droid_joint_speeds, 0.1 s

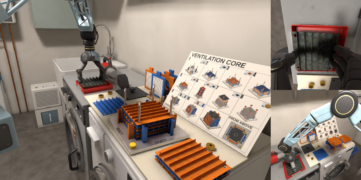R joints -18 50 18 84 -19 49 62, 730 381 61, 1 -1 -100, 94 -33 1, 114, tips 0 -71 176, 30 67 178, 0 67 178, -30 67 178. Torso joints 528. Base. Camera 92 -519 402, 71 60 -36, 65 -76 3

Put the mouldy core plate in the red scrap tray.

[-0.01, 0.01, 0.00, -0.01, 0.00, 0.00, 0.01, 0.35, 0.000, 0.000, 0.000, 0.000, 0.000, 0.000, 0.000, 0.000, 0.000, 0.000, 0.000, 0.000, 0.000, 0.000, 0.000, 0.00]
